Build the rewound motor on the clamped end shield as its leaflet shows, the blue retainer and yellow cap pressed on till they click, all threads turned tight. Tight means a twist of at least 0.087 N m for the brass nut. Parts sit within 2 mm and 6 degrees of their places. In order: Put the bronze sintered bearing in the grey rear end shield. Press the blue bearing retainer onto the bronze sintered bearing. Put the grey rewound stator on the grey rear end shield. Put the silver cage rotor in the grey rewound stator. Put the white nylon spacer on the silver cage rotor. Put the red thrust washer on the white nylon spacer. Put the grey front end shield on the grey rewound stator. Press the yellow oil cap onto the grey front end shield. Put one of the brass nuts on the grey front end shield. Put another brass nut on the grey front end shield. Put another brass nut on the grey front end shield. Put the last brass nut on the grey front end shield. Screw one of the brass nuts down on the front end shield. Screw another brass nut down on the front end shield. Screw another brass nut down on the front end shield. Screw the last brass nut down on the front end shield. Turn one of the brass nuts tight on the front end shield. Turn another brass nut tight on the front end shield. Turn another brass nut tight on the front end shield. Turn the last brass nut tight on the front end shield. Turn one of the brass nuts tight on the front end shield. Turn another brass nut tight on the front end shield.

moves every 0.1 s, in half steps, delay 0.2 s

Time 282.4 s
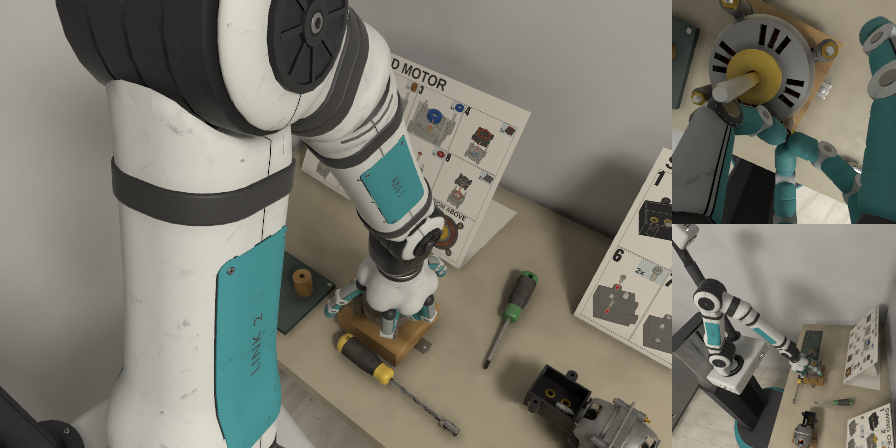C547 R512676371499597522533521408005t500490633i589471645m508507633r495509633l410471645e486529309

Rt500516484m489489487r509487487l501500500
Rt500507494m494496495r504494495
Rt500499500m500501500r500499500l499500500
Rr500501500l499500500
Rt500499500m501501500r499501500
Rt500498500m501502500r499501500
Rt500497500i502500499m502503500r499502500l499500499
Ri509497495m501503500r499502500l492497495
Ri513496493m500502500r499501500l485495491
Ri517494489m499501500r499500500l484495490
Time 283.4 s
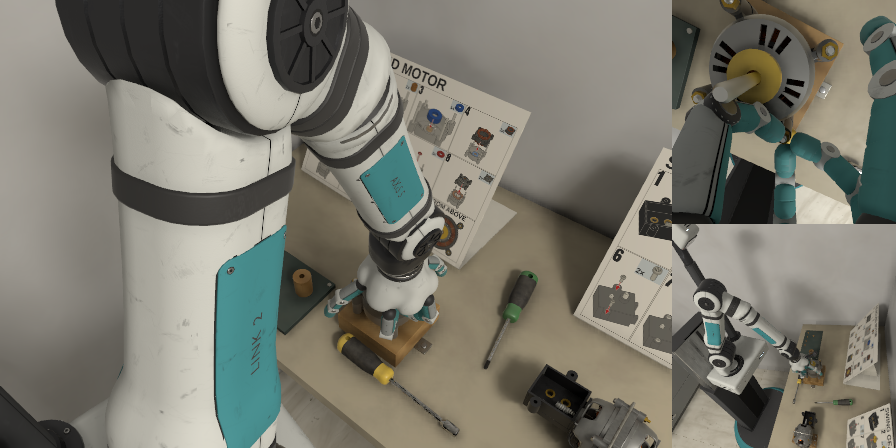C547 R512676371499597522533522408010t500486633i590471644m510509633r493511633l409471644e486529309

R499500498500498500500i514495490l487495490
R499500498501468492500i510497492l491497493
R500500500502430483500
R500498500502412480500l497499498
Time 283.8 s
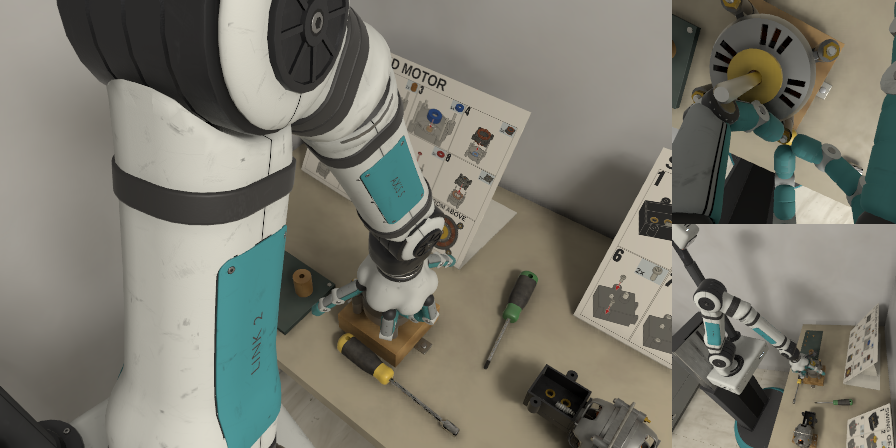C547 R511676371499597522537521410012t500486633i609465633m509511633r492511633l392465633e486529309

R500498497502412480500t500502500i502499498m498499500r501498500
R500498497501440486500t500505500m496496500r503496500
R500498497501476494500t500506500r503495500
Rt500506499m496495499r501499499
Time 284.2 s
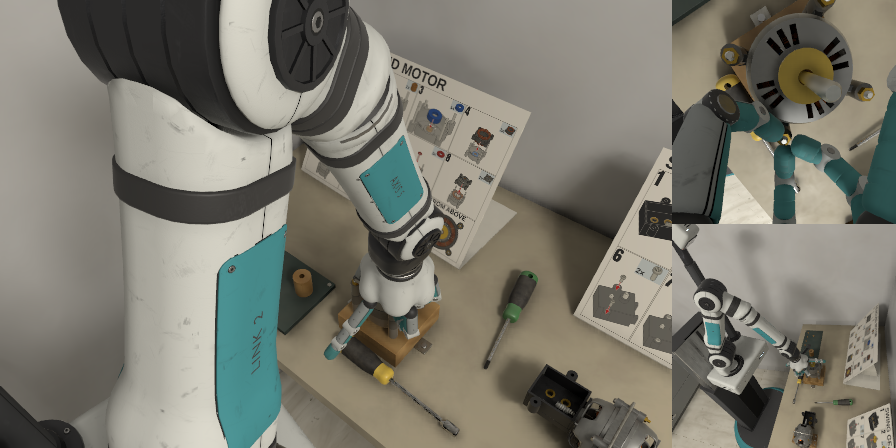C547 R511676371499597523585513449010t500487633i612464629m508510633r493510633l389464631e486529309

Rt500503497m498497497r503497496
Rt500504496i497501503m497497496r503496496l500500499
Ri496501504l501500500
Ri495502504r503496497
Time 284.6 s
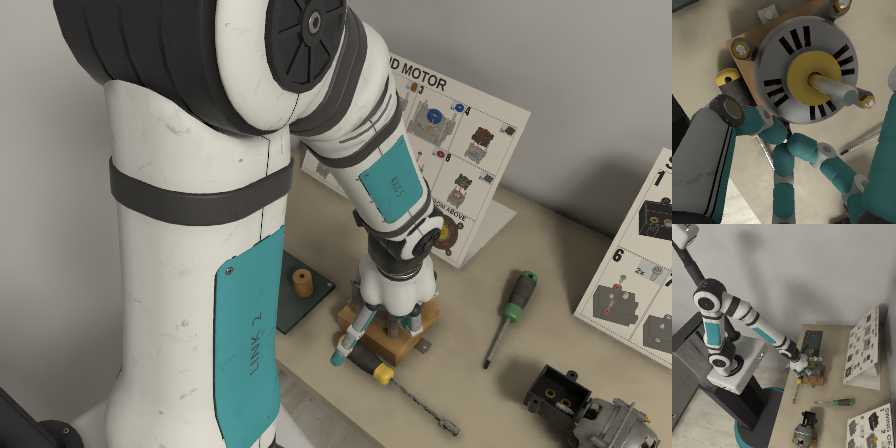C547 R511676371499597523588512454005t500490633i613463629m507508634r493509633l389464631e485529309

Rt500505496i497501502l499500499
Ri498501502m496497496r504496496l498500499
Rt500506495i497501503m496496496r504495496l498500499
Ri495502504l499499499
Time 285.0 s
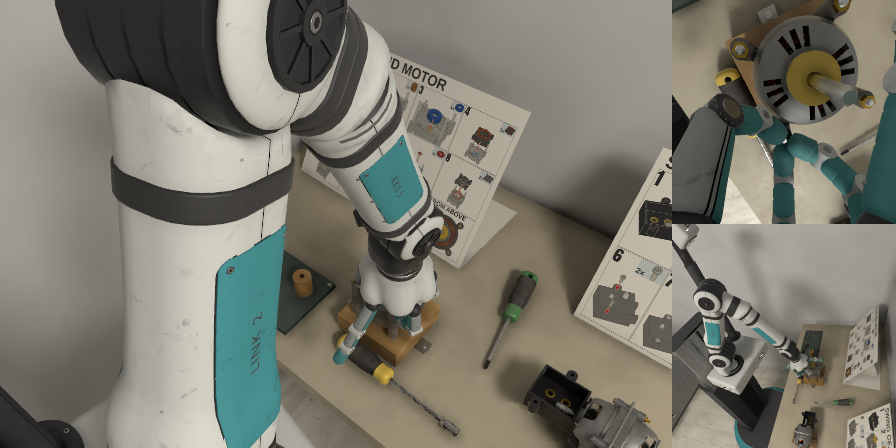C547 R511676371499597522588512454005t500490633i608465633m507508633r493509633l394466635e486529309

Rt500507494i499500501r505494495l501500500
Ri499500500
Rt500508493i499500500m495495495r505493494
Ri499500501l498499498
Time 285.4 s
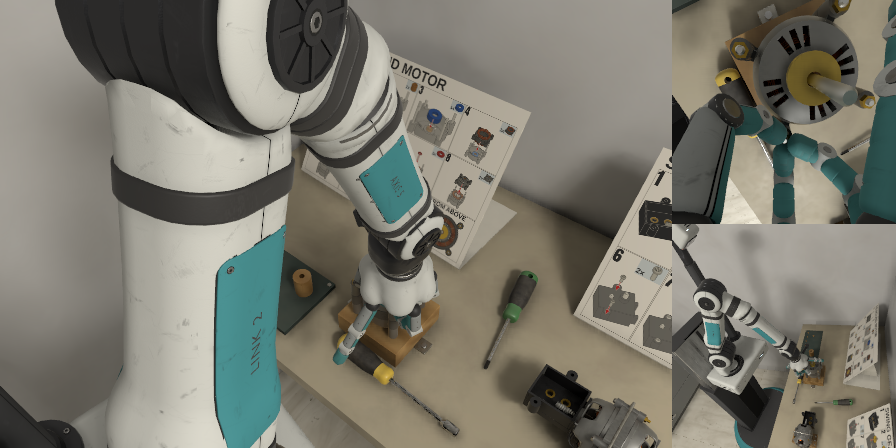C547 R511676371499597522588512454005t500490633i605466636m507508633r493509633l395466636e486529309

Rt500509492i497501502m494494494r506492493
Rl497499497
Rt500510491i499501501
Ri498501501m493493493r507491492l497499498
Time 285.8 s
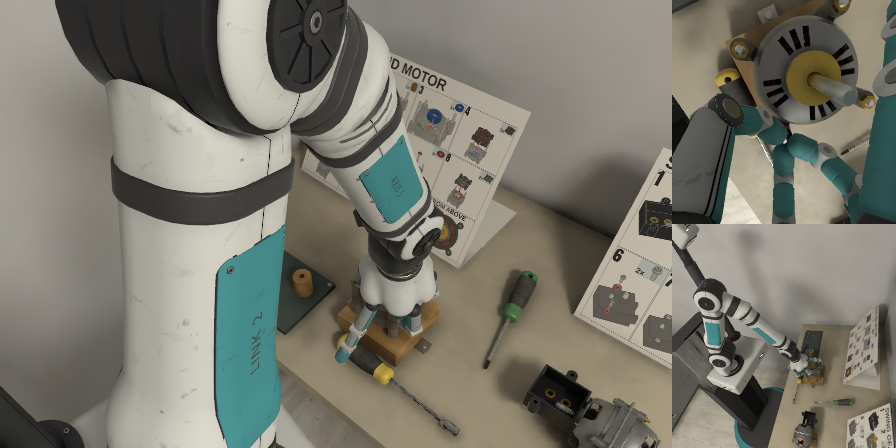C547 R511676371499597522588512454005t500490633i603466638m507508633r493509633l398467638e486529309

Rt500511491
Rt500511490m493492493r507490491
Rt500512489i498500501m493492492r508490490
Rm492492492
Rt500513488i497501502m492491491l501500501
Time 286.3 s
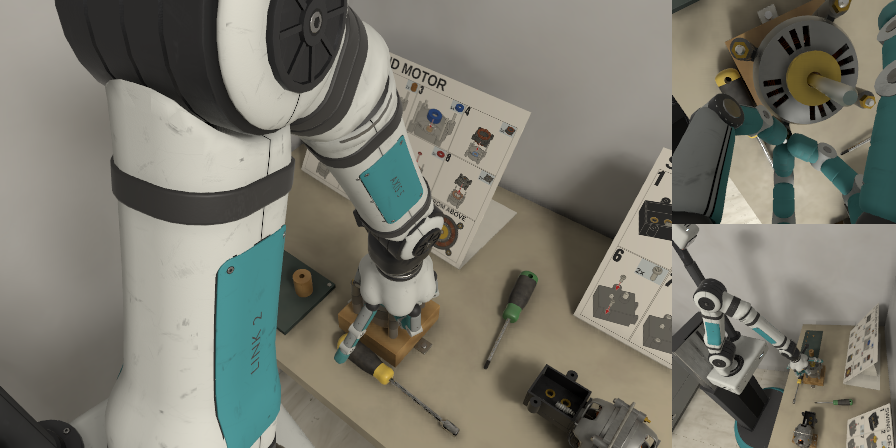C547 R511676371499597522588512454005t500490633i599468639m507508633r493509633l396466637e486529309

Rr509489489
hold
Rt500514487i498501501m491490490r509488488
hold
Rt500515485r510487487l501501500
Ri499500501m490489489l501501501
Rt500516485i498501501r510487486l503501502
Rt500515486i496501502m491490490r510488487l505502504
Rt500516484i496501502m490489488r511486485l503501502
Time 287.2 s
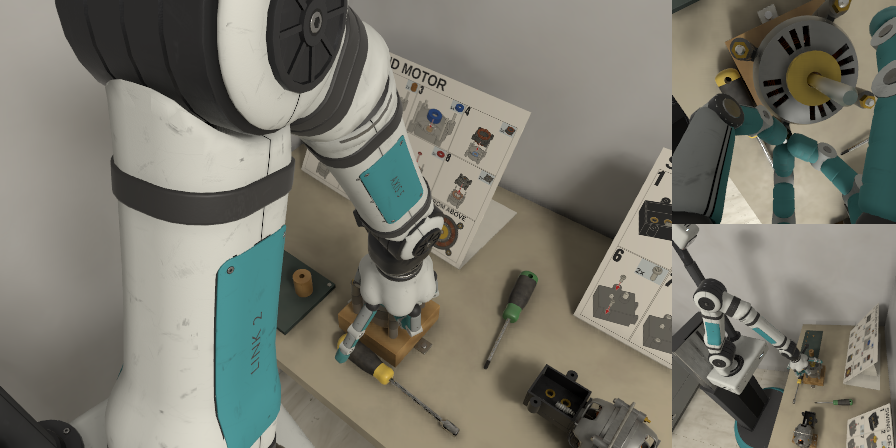C547 R511676371499597522588512453005t500490633i595469642m507508633r493509633l398467638e486529309

R500500497500502500500t500517483m489488488l502501501
R500500497499522506500i498501501l499500499
R500500497499546511500t500518482m489487487r511485484l497499498
R502500499500558513500m488487486r511484483
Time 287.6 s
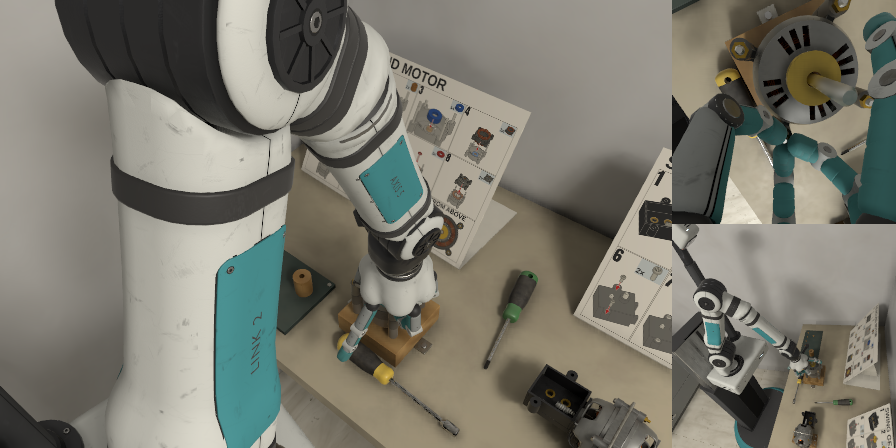C547 R511676371499597522587512453005t500490633i591470644m507508633r493509633l403469642e485529309

R500500500500562513500t500519481i499500501
R500500500500564516500
R500500500500562516500
R502500499500540510500
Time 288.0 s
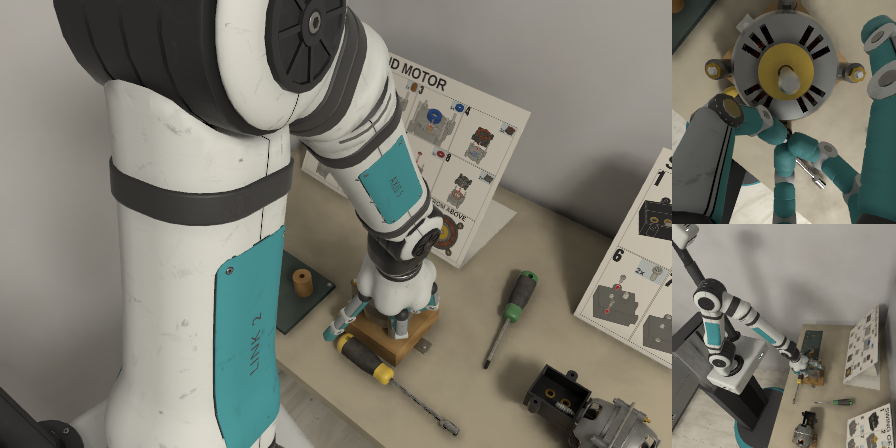C547 R511676371499597522561518423005t500490633i590471645m508508633r494509633l402468641e485529309

R502500499500516503500
hold
Rt500519480m486489487l499500499
Rt500517483m489490489r509486486
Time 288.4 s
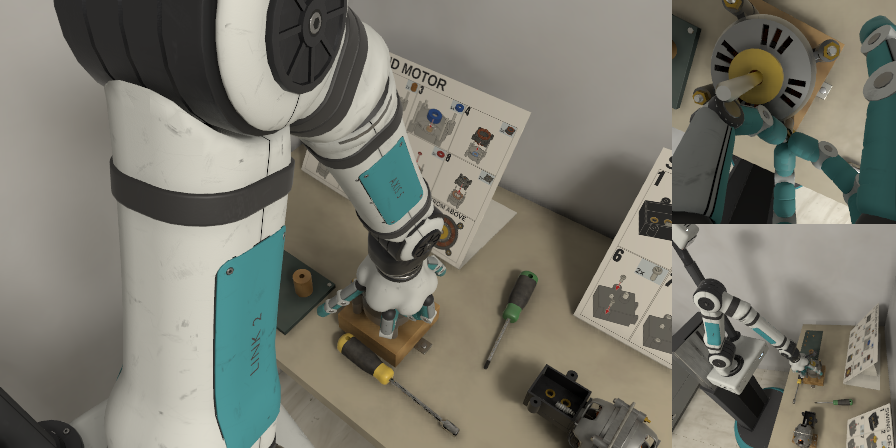C547 R511676371499597523533522408005t500490634i590471645m508507633r495509633l401468641e485529309

Rt500508494m495496496r504494495l499500500
Rt500499500m500499500r501500500
Rm500501500r500501500
Rt500499500m501501500r499501500
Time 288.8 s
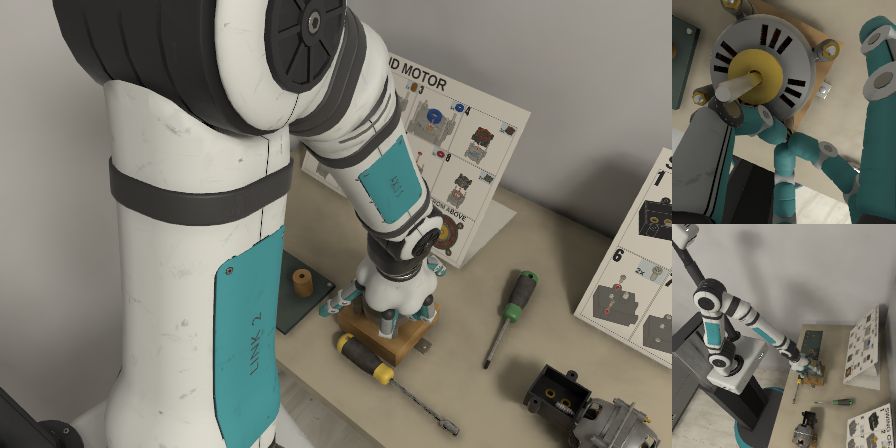C547 R511676371499597522533521408005t500490634i590471645m508507633r495509633l403469642e485529309

R500500500t500498500m501502500r499502500l500500501
Rt500497500m501502500r498503500
Rt500497500m501502500r498503500l501500500
Rm501502500r499502500
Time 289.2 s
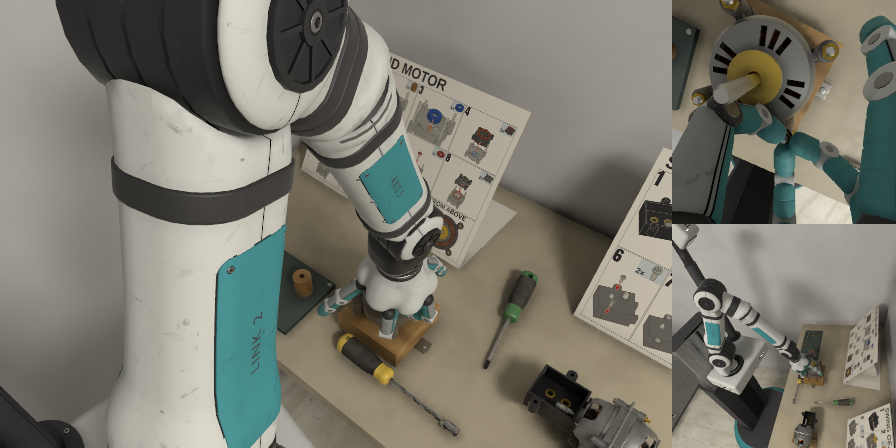C547 R511676371499597522533521408008t500488634i590471645m509508633r494510633l401468640e486529309

Rl499499499
R500498497500498500500
R500498497501468494500t500498501
R502500499502430483500
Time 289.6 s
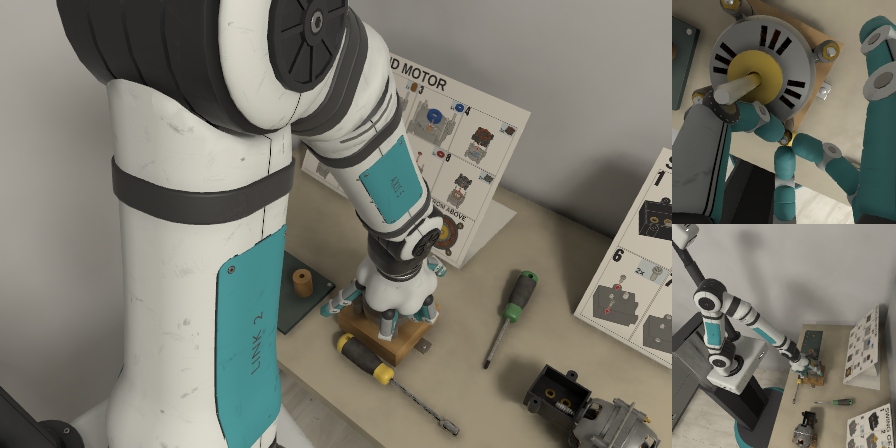C547 R511676371499597522533522408012t500486633i590471645m510510633r492512633l405469643e486529309

R500500497501412479500t500500499i510497494m499500500r500499500l491497494
R499498498502410480500t500503499i523493484m497500500l483495486
R499498498501440486500t500506499m496497500r502496500l484495487
R500498497501476494500m496496500r503496500
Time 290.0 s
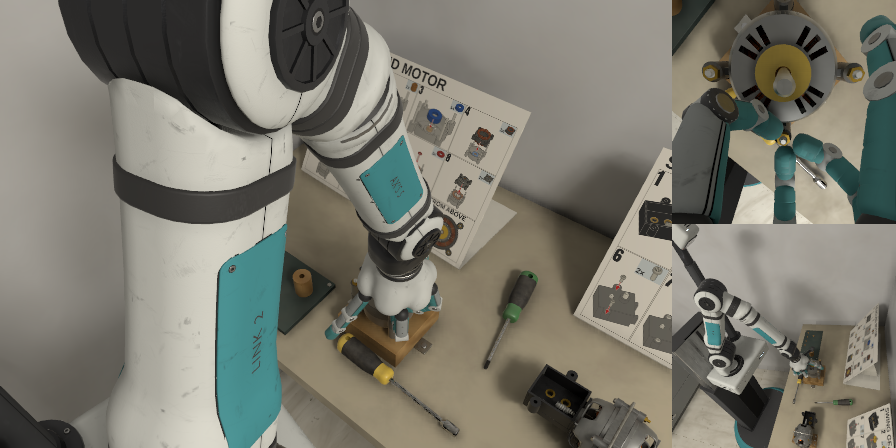C547 R512676371499598522571516431014t500485634i592470644m510511633r492512633l403468642e486529309

Rt500505500m496496500r503496500
Rt500502498m498498498r502498498
Rt500504497i498500501m497497496r503496496l498499498
Ri497501503l499500499
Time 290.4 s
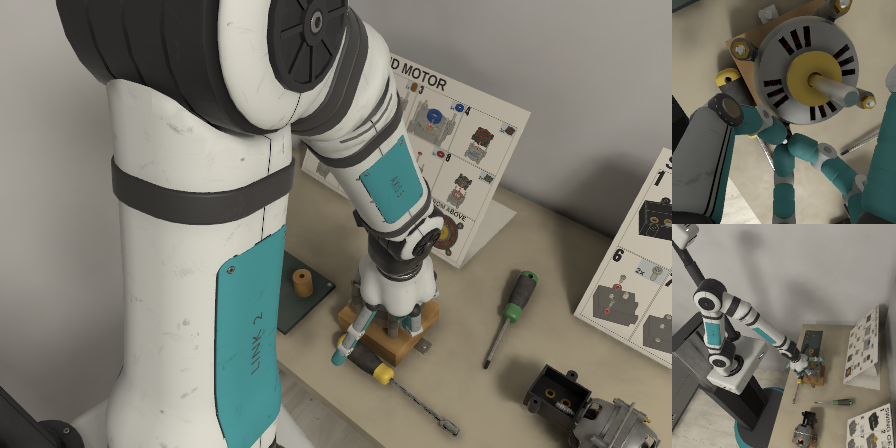C547 R511676371499597522588512454006t500490633i612464630m507509634r493510634l390464632e486529309

Rt500503497i496501504l501500500
Rt500504497i496501504r503496496
Ri497501502r504495495l500501500
Rt500505496m497497496l499500499
